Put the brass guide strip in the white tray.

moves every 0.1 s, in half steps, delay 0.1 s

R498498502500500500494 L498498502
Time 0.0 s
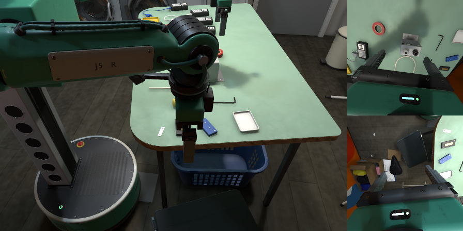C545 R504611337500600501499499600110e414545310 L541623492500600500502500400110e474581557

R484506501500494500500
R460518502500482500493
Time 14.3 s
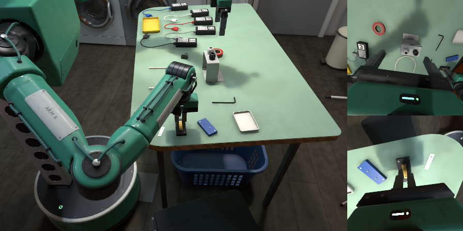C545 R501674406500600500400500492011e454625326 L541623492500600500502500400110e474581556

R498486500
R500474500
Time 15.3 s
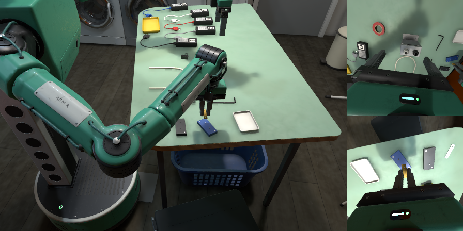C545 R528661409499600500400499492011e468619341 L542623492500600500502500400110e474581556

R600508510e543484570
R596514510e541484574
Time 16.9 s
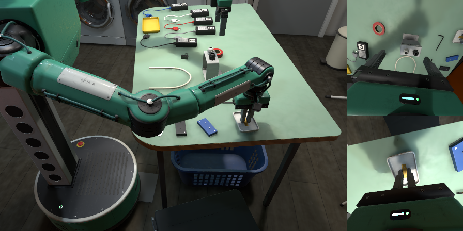C545 R561675412500600500400500492011e479619365 L541623492500600500502500400110e474581557

hold
hold
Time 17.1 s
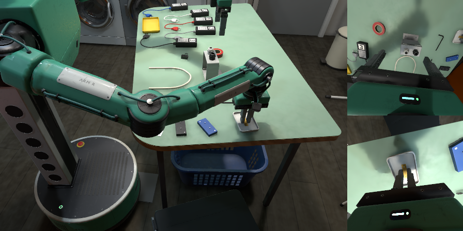C545 R561675412500600500400500492011e479619366 L541623492500600500502500400110e474581557

R498502500500500500510
R498502500500500500506
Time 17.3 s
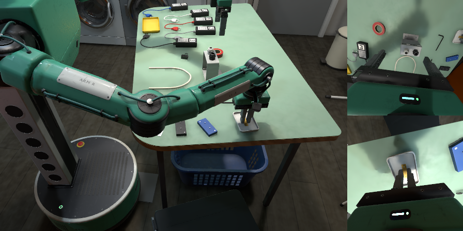C545 R561675412500600500400500492021e479619366 L541623492500600500502500400110e474581557

hold
hold
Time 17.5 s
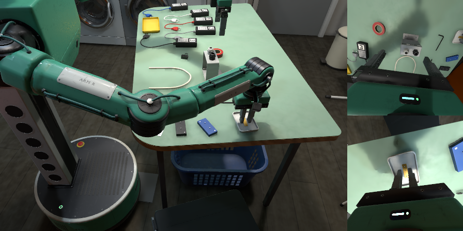C545 R561675412500600500400500492017e479619366 L541623492500600500502500400110e474581557

R496496498
R496482498
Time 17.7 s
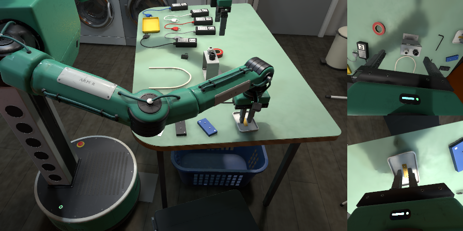C545 R561675412500600500400500492017e479619366 L541623492500600500502500400110e474581557

R496460500500500500533
R492438500
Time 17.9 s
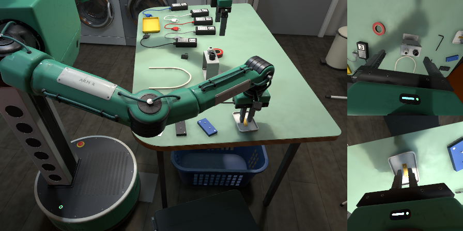C545 R561672412500600500400500492030e479617365 L542623492500600500502500400110e474581557

R484422499
R474416497
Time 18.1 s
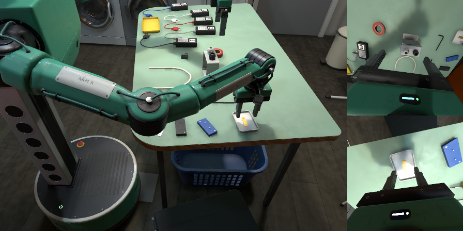C545 R559663412500600500400500492050e479614363 L541623492500600500502500400110e474581557

R470422495e497468476
R470438497
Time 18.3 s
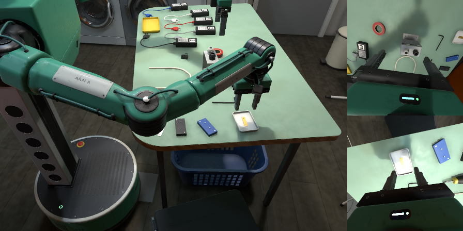C545 R557656412500600500400500492050e479613361 L541623492500600500502500400110e474581557

R476460497
R488484499500500500500
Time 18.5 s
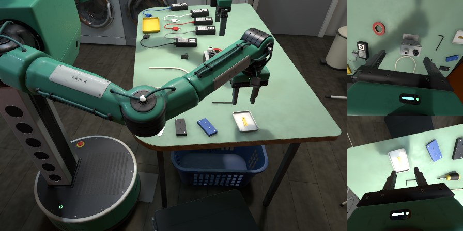C545 R553650411500600500400500492050e478609357 L541623492500600500502500400110e474581557

hold
R498498500
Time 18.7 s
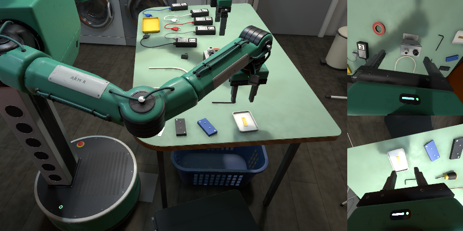C545 R553650411501600500400501492050e478609357 L541623492500600500502500400110e474581557

hold
hold
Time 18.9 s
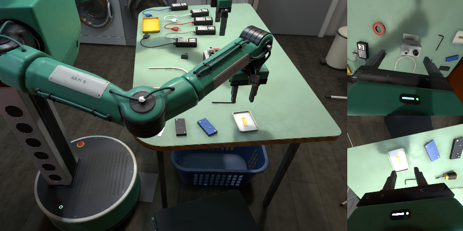C545 R553650411500600500400500492050e478609357 L542623492500600500502500400110e474581557

hold
hold
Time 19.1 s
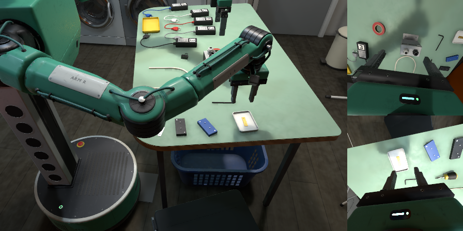C545 R553650411500600500400500492050e478609357 L541623492500600500502500400110e474581557

hold
hold
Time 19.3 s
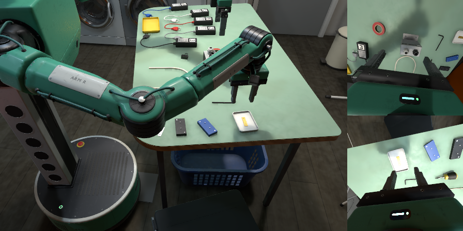C545 R553650411500600500400500492050e478609357 L541623492500600500502500400110e474581557

done
